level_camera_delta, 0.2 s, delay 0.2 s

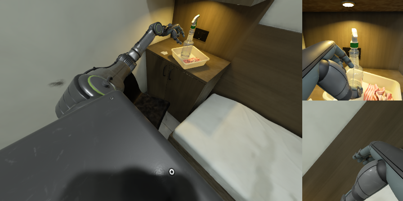R 803 440 -63, 0 1 100, 99 -13 1, 114, tips 18 -13 147, 25 124 148, 5 125 149, -15 125 145, -33 123 122. L 242 336 874, 73 68 -1, -39 41 -82, 33, tips 17 -20 147, 18 -91 149, 8 -52 88, -12 -48 78, -25 -46 71. Camera 1361, 0 79 61, 100 0 0

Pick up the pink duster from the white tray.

R500500500500500500500 L521514474522520528499t500501500i500500500m500500499r500499499l500500500
